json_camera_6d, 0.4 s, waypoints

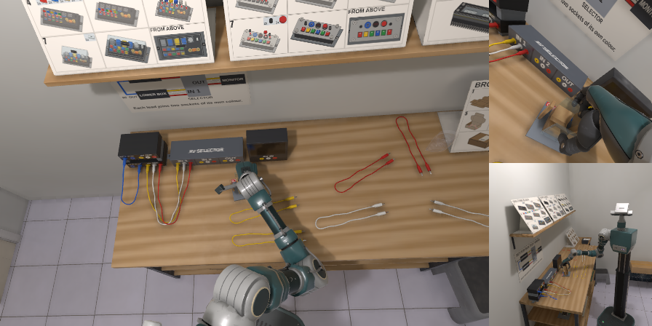R -5 66 1293, 4 42 91, -18 -89 42, 41, tips 16 8 117, 16 80 114, 6 47 69, -10 42 57, -22 40 52. Base. Camera 1276, -10 -41 -91
{"arm": {"position": [-0.005, 0.066, 1.293], "rotation": [-0.984, 0.177, -0.035, -0.176, -0.892, 0.417], "gripper": 0.041, "thumb": [0.016, 0.008, 0.117], "index": [0.016, 0.080, 0.114], "middle": [0.006, 0.047, 0.069], "ring": [-0.010, 0.042, 0.057], "little": [-0.022, 0.040, 0.052]}, "base": [0.000, 0.000, 0.000]}

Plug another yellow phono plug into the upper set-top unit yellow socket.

{"arm": {"position": [0.014, 0.056, 1.273], "rotation": [-0.983, 0.178, -0.036, -0.176, -0.891, 0.418], "gripper": 0.025, "thumb": [0.018, 0.043, 0.107], "index": [0.020, 0.052, 0.104], "middle": [0.006, 0.046, 0.064], "ring": [-0.010, 0.042, 0.056], "little": [-0.021, 0.041, 0.052]}, "base": [0.000, 0.000, 0.000]}
